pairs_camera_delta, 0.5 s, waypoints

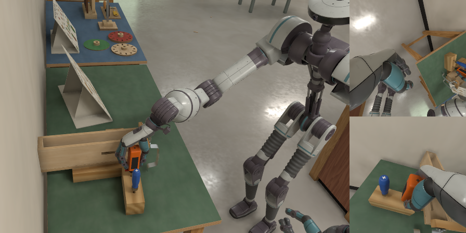R -166 188 1294, -7 92 39, -99 -1 -16, 37, tips 15 31 153, 31 85 155, 6 91 155. L 369 332 1053, -48 -44 76, 23 -90 -38, 22, tips 22 -37 153, 30 -79 155, 6 -79 154. Base. Camera 1888, 13 -79 -60

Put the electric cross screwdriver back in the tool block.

R: position x=+1 y=-1 z=-1 rotation rx=+0.2 ry=+0.4 rz=+0.4 grip=+6 thumb thumb_x=+0 thumb_y=-5 thumb_z=+0 index index_x=+0 index_y=+4 index_z=+0 middle middle_x=+1 middle_y=+4 middle_z=+0 | L: position x=+0 y=+0 z=+0 rotation rx=+0.1 ry=+0.3 rz=+0.2 grip=+1 thumb thumb_x=+0 thumb_y=+1 thumb_z=+0 index index_x=+0 index_y=+1 index_z=+0 middle middle_x=+0 middle_y=+0 middle_z=+0 | base forward=+0 left=+0 turn_left=+0.0
